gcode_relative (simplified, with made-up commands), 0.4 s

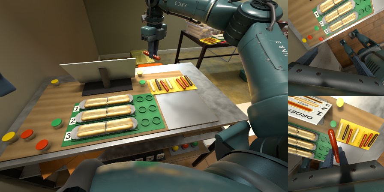R 563 -285 246, -1 0 -100, 32 -95 0, 17. L 350 140 374, 0 -1 -100, -80 -60 1, 110. Base. Head -24 44. Camera 104 -33 476, 66 -29 -70, -41 -91 0

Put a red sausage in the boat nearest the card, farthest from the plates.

T1 G91 G1 X5.5 Y112.1 Z10.8 A0.0 B-0.3 C21.0 S15.6
